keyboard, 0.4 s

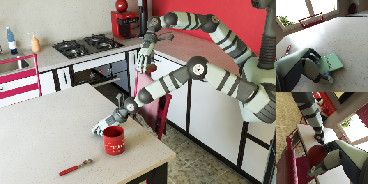R 28 476 1164, 2 100 -3, -51 -2 -86, 79, tips 13 -8 104, 18 84 106, 3 84 106, -10 83 102. L -184 697 1003, -31 84 44, 82 0 57, 32, tips 15 -9 92, 13 -71 92, 5 -36 62, -9 -34 56. Camera 1758, -2 46 89, 100 4 0

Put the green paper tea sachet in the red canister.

R> s1 x15 thumb -2 0 0 L> r8 s1 x15 thumb 0 6 4 index 0 -4 1 middle 0 0 -4 ring 0 0 -4
